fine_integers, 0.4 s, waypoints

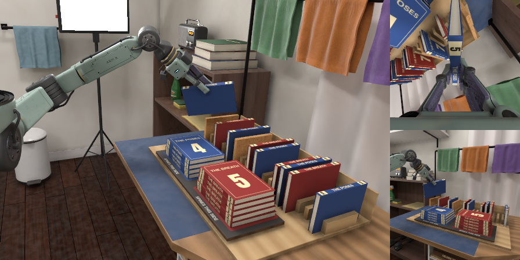R 855 215 261, 76 -15 -63, 46 81 36, 15. Base. Camera 339 -748 526, 42 83 -36, 90 -43 5
85454,21508,26056,7563,21305,1530,1461,0,0,0

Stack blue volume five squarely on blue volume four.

80395,17952,23299,11869,17702,2352,680,-2,8,0
